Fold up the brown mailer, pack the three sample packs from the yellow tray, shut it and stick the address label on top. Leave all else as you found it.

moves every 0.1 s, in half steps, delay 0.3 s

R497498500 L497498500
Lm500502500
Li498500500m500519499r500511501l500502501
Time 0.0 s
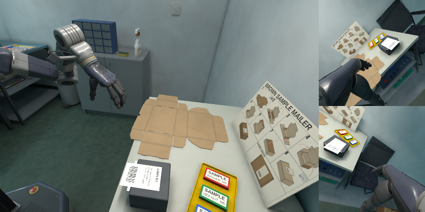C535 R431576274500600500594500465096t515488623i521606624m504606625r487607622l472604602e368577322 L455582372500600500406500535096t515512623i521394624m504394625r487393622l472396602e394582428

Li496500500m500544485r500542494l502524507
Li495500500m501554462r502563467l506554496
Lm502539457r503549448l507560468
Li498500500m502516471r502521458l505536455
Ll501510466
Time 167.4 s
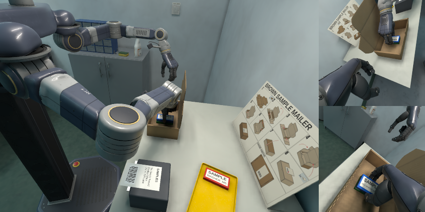C535 R515623404500600500515500599041t515518624i524575625m506575625r490542556l478542551e481559309 L518597467491599510435487574042t515482624i524425625m506425625r490460567l478461559e436543512

Rm500502500r500499502l500499501
Rt500499500i500501500r500499504l500499504
R497496500l500499503
R497492500r500499506l501499505
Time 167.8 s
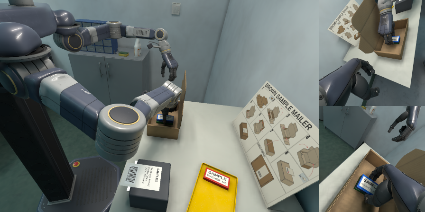C535 R516623404500600500515500599048t515515624i524578625m506579625r490542556l478542551e481559309 L518597467491599510435487574042t515482624i524425625m506425625r490460567l478461559e436543512

R496470495l500500503
R495440488r500499505l500500503e498466488
R492424472r500500502e489460475
R488428452r500500502e476466460
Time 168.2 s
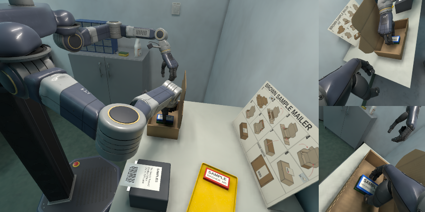C535 R515622404500600500515500599050t515514624i524579625m507580625r490541561l478540555e481558309 L518597467491599510435487574042t515482624i524425625m506425625r490460567l478461559e436543512

R483446430l501500501e461478444
R479470407500502500500e444494434
R476486394e431502428
R476492392l500499501e425504433
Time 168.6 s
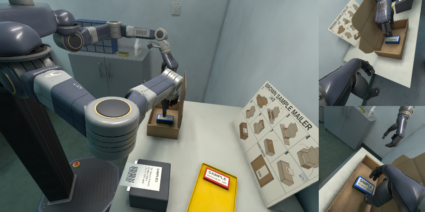C535 R514608398501600500515500599050t515514624i524579625m507580625r490540565l478540558e478551302 L518597467491599510435487574042t515482624i524425625m506425625r490460567l478461559e436543512

R478492393500502503500
R479490395
R486492397500502500500e427510460
R500492401500504500500e437500469
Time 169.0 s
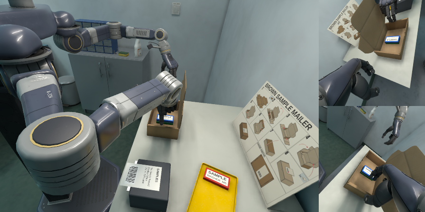C535 R510604376501600500516500599050t515514624i524579625m507580625r490540566l479540559e463550287 L518597466491599510435486574042t515482624i524425625m506425625r490460567l478461559e436543512

R519494408498506501500
R538496418498506501500
R557498425498506501500
R575500434498508501500e532496513
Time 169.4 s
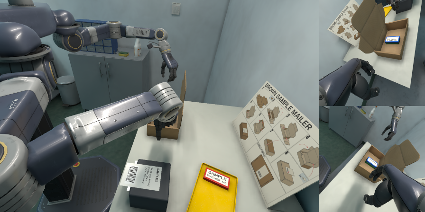C535 R507602353501600501519499598050t515514624i524579625m507580625r490540566l479539559e446552277 L518597466491599510435487574042t515482624i524425625m506425625r490460567l478461559e437543512

R587502442499510498500e549494521
R592504451499514498500e557496527
R595508461499518498500
R600512470497520500500
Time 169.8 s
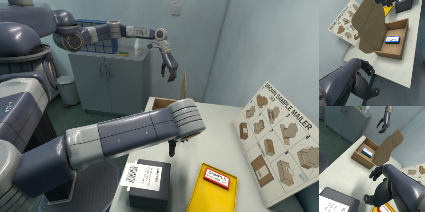C535 R520602337500600501524499597050t515514624i524579625m507580625r490540566l479539559e447553277 L518597466491599510435486574042t515482624i524425625m506425625r490460567l478461559e437543512

R598520480497520500500
R592526485499520498500e568506555
R568540490499516498500e551512548
R536558496e530526535
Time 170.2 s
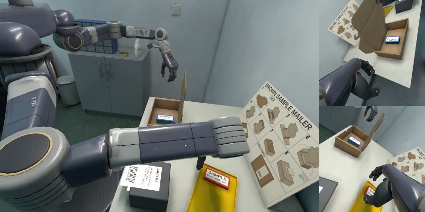C535 R541603327500600501536500593050t515514624i524579625m507580625r490540566l479539559e460553285 L518597466491599510435486574042t515482624i524425625m506425625r490460567l478461559e437543512

R510554499499504498500e513528518
R500526500e504514507
hold
hold
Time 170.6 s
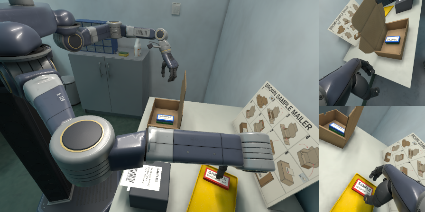C535 R556613325499600500545500589050t515514624i524579625m507580625r490540566l479539559e471557295 L519597467491599510435486574042t515482624i524425625m506425625r490460567l478461559e436543512

hold
hold
hold
R498498504
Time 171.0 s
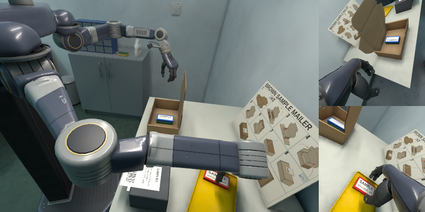C535 R556616325500600500546500589050t515514624i524579625m507580625r490540566l479539559e471558295 L518597466491599510435486574042t515482624i524425625m506425625r490460567l478461559e436543512

hold
hold
hold
R498522501
R498546501500502500500
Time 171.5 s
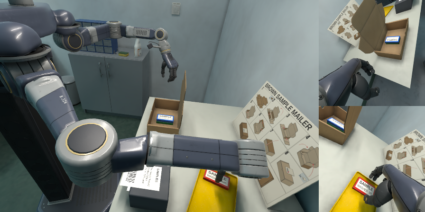C535 R557616325500600500546500589050t515514624i524579625m507580625r490540566l479539559e471558295 L518597466491599510435486574042t515482624i524425625m506425625r490460567l478461559e436543512

R498548501
R497534500
R497516500
hold
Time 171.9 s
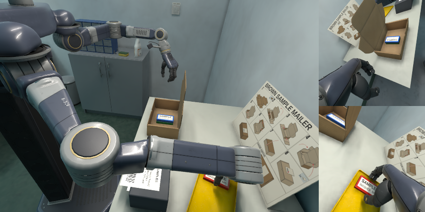C535 R557623325499600500547500588050t515514624i524579625m507580625r490540566l479539559e471561296 L518597466491599510435486574042t515482624i524425625m506425625r490460567l478461559e436543512

hold
Rt500505500i500495500m500495500
hold
Rt500505500i500495500m500495500
